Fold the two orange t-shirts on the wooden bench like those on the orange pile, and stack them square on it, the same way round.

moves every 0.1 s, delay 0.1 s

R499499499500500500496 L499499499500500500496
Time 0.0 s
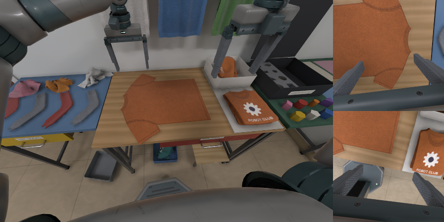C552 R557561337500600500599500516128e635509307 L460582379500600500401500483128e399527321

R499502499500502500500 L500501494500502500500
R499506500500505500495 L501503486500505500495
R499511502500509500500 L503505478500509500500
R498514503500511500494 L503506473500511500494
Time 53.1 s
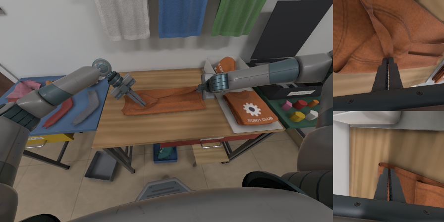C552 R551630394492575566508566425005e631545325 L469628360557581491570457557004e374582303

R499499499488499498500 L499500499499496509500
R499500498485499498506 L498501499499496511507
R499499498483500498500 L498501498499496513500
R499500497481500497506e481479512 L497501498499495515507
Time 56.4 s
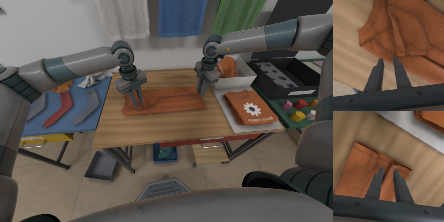C552 R550621374504600503549501413025e617526332 L465619353502600497575500566027e387558318

R496494487503478498500 L511494507501510501500
R495495486503478498500 L513494508502510501500
R494495485503477498500 L516495510502510501500
R494495484503477498503 L518495511502510500500
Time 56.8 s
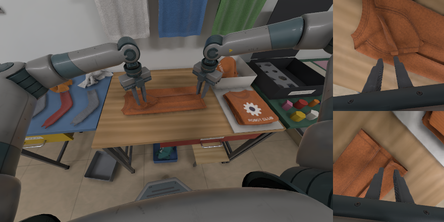C552 R549619369505600508573502431026e619525331 L470617357501600499583500556027e392556321

R494495483503476498500 L520496512502511500500
R494495482503477498500e502495497 L522496513502511500503
R493496481503477498500e503495497 L524496514502510501500
R493496480503478498500e501496498 L524496515502510501500
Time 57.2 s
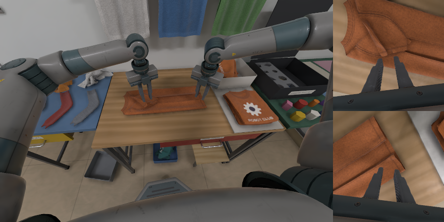C552 R547618364504599513587503451028e620523329 L477616361500600500589500546030e400555325

R493497480503478499500e503498497 L525497516502509501500
R492497480503479499503 L526497517502509500500
R492497480503480499500 L526497517502509500500
R492498480503480498500 L526497517502509500500
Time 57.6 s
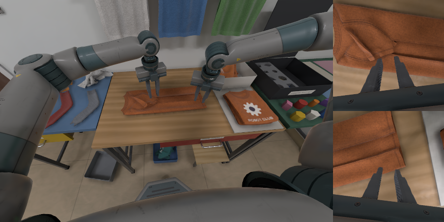C552 R544617358502598518597503476031e621523328 L486615367499600502593500536030e410554328

R492498480502481498500 L525498516502508500500
R492498481502482499500 L525499515502508500500
R493498482502484499500 L523499514502507501500
R493498483502486499500 L522499514502507501503
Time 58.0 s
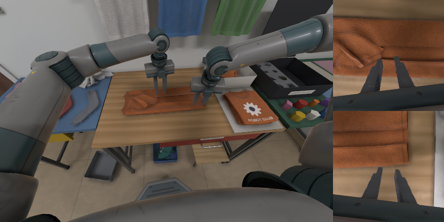C552 R542617351499598521600501497031e622522327 L495615373499600504596500526030e420554331

R494499484502488499500 L519498512502506500500e525494505
R494499486501490499500 L517499510501505500500e521495503
R496499491501493499500 L511499506e513498501
R498499495
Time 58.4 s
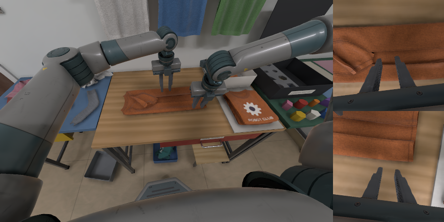C552 R540617347498597522599500510031e621522327 L501614377499600505598500520033e428551332

R499499498500499500500
hold
hold
hold
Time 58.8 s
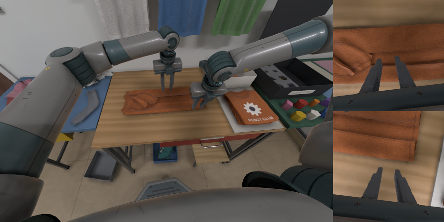C552 R540617347497597522599500511031e621522327 L501614377499600505598500520033e428552332

hold
hold
L499499499
R499499499 L498499499
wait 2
L499499499
R499499499
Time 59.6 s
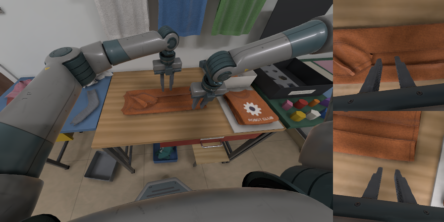C552 R540617347497597522599500511031e621522327 L501614377499600505598500520033e428552332

hold
B501499500
B507493500
B517483500
B528472500
B532468501
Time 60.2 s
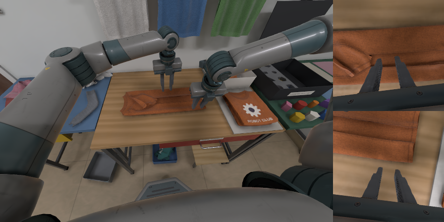C552 R540616348498597523599500511031e622522329 L502614378499600505598500520033e429552334

B529470501
B519480500
hold
hold
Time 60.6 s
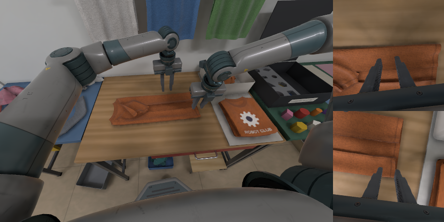C552 R539617346497598522599501511031e620522326 L500615376498600504598501520033e426551330

hold
hold
hold
hold
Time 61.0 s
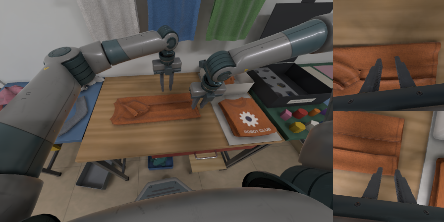C552 R540617347497597522599500511031e622522328 L501615378499600505598500520033e428552332

hold
hold
hold
hold
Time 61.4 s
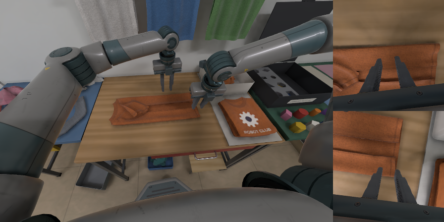C552 R540617347497597522599500511031e621522328 L501614377499600505598500520033e428552332

hold
hold
L492499496
L484499494500501500500
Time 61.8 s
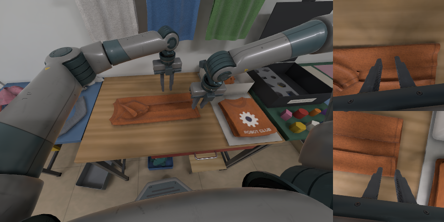C552 R540617347497597522599500511031e621522327 L501614377499600505598500520033e427552332

L476499492
L473500491500501500500
L471501489500501500500
L469501488500502500500
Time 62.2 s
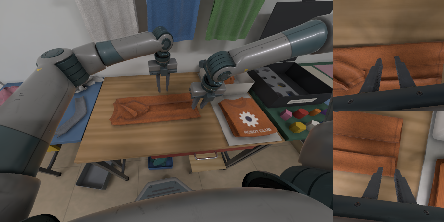C552 R540617347497597522599500511031e621522327 L492615375499600505598500519033e419552330

L468502487
L467503487500502500500
L467504486500502500500
L467505486500502500500
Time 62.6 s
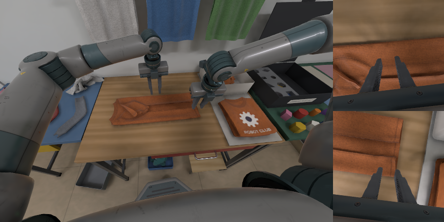C552 R540617347497597522599500511031e621522327 L481616371499600506599500517033e407554327

L467506485499502500500e469504488
L468507485499502500500e469504487
L470508485500503500500e471504487
L471510485e471506486
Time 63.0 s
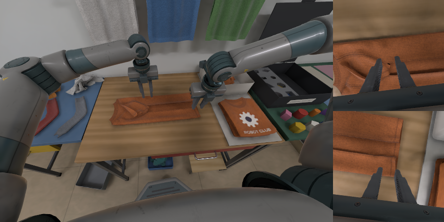C552 R540617347497597522599500511031e622522328 L472619366499600505599500514033e396556323

L473511485500502500500
L475515485
L479521485499501500500
L481525485
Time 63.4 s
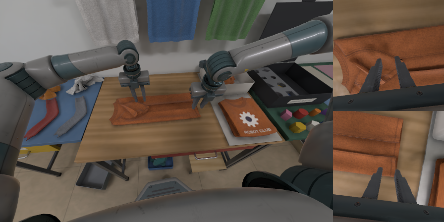C552 R540617347497597522599500511031e622522328 L463623362500600506599500512033e387558318

L482521484
L482515482
L482507479
L482503476
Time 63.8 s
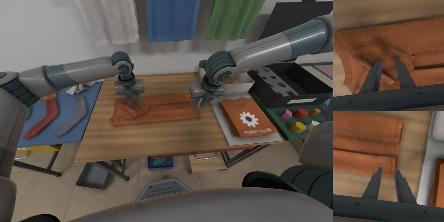C552 R540617347497597522599500511031e622522327 L457630356499600505599500512033e380562313

L482501475
L481500476500500500497
L482500477
L483499478
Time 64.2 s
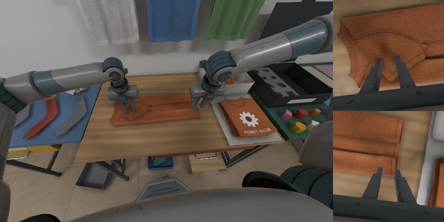C552 R540617347497597522599500511031e622522328 L450630348500600505599500512030e373563308

L484499480
L485499481
L486499483
L488499485500500500503
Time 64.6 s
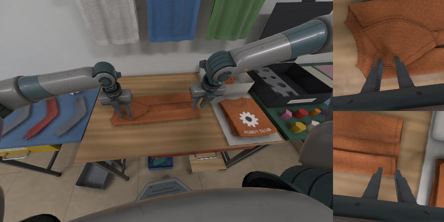C552 R540617347497597522599500511031e622522328 L444631341500600506599500512030e367563303

L492499490
L496499494500500500497
hold
hold
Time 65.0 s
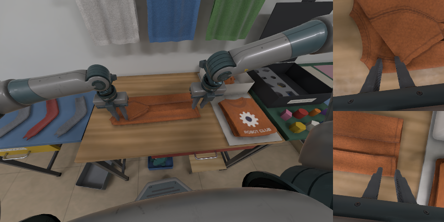C552 R540617347497597522599500511031e622522328 L442630338500600506599500512030e365563301

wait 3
L500499499500500500503
L501499499500500500503
L501499500
L501500500500500500497
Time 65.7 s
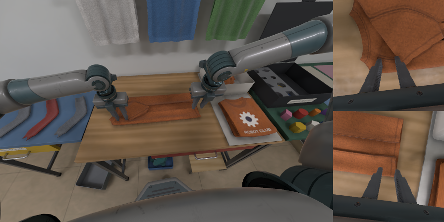C552 R540617347497597522599500511031e622522328 L443630338500600505599500512033e365563301

hold
hold
L500499499
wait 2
L500499499500500500503
L500499499500500500503
L500499499500500500503
L500499499500500500503
L500499499500500500503
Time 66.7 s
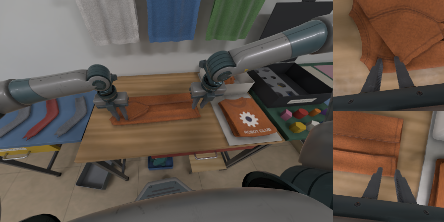C552 R540617347497597522599500511031e622522328 L443631339500600505599500512030e365563301

L500499499500500500503
L500496500500500500497
L501492500
L501488501
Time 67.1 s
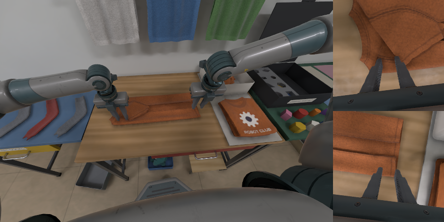C552 R540617347497597522599500511031e622522328 L443630339500600505599500512030e365562301

L502486501
L503484501
L504484502500500500503
L505484503
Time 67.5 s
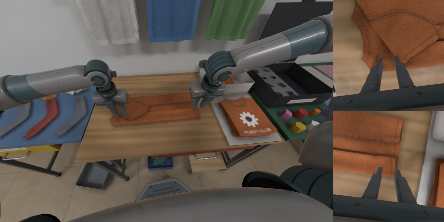C552 R540617347497597522599500511031e622522328 L444625339500600505599500512033e366559302

L505486503
L506489504
L508492504
L511495506
